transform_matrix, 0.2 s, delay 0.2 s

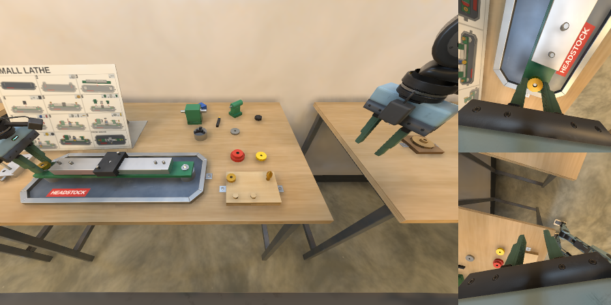R 467 -337 190, 1 1 -100, -89 -46 -1, 37. L 501 583 68, 1 1 -100, -99 -15 -1, 28. Base. Head 0 46. Camera 199 0 441, 69 0 -72, 0 -100 0
right matrix: 0.459 -0.889 0.006 0.467 -0.889 -0.459 0.012 -0.337 -0.007 -0.011 -1.000 0.190; gripper: 0.037
left matrix: 0.155 -0.988 0.010 0.501 -0.988 -0.155 0.005 0.583 -0.004 -0.010 -1.000 0.068; gripper: 0.028
base: 0.000 0.000 0.000
head: 0.001 0.808

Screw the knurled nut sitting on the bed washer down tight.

right matrix: 0.459 -0.889 0.007 0.466 -0.889 -0.459 0.012 -0.337 -0.007 -0.011 -1.000 0.191
left matrix: -0.708 -0.706 0.014 0.502 -0.707 0.708 -0.002 0.582 -0.008 -0.011 -1.000 0.068; gripper: 0.000
